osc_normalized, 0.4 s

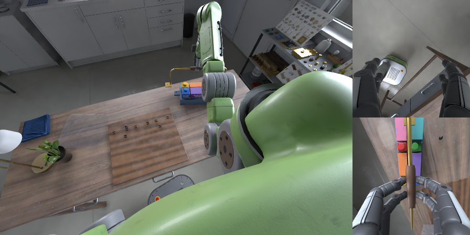R 558 -449 277, 1 0 -100, -89 45 -1, 15, tips 18 -15 146, 18 15 146, -18 15 146, -18 -15 146. L 64 596 125, 0 0 -100, 89 45 0, 126, tips 18 74 147, 18 -74 147, -18 -74 147, -18 74 147. Base. Head -30 60. Camera 91 -33 787, 43 -25 -87, -50 -87 0

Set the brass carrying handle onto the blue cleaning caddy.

[-0.098, -0.291, -0.256, -0.002, 0.010, -0.027, 1.00, 0.000, 0.000, 0.000, 0.000, 0.000, 0.000, 0.000, 0.000, 0.000, 0.000, 0.000, 0.000, -0.001, -0.002, 0.002, 0.000, 0.000, 0.000, -1.00, 0.000, 0.000, 0.000, 0.000, 0.000, 0.000, 0.000, 0.000, 0.000, 0.000, 0.000, 0.000, 0.000, 0.000, 0.000, 0.000, 0.000]
